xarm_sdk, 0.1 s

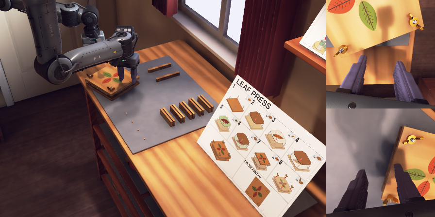R 325 -95 98, 0 0 -100, -74 67 0, 45. L 249 109 99, 1 0 -100, -99 15 -1, 46. Base. Camera -77 -1310 1024, 32 69 -65, 91 -42 1
right.set_servo_cartesian([324.9, -94.9, 98.0, -179.9, 0.1, -132.1])
right.set_gripper_position(411)
left.set_servo_cartesian([248.8, 109.3, 99.4, -179.5, 0.0, -98.4])
left.set_gripper_position(419)
base.move(0.0, 0.0, 0.0)

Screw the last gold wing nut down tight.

right.set_servo_cartesian([340.9, -81.4, 98.0, -179.9, 0.1, -106.1])
left.set_servo_cartesian([232.7, 95.7, 99.5, -179.5, 0.0, -82.5])
base.move(-0.1, 0.1, 0.0)
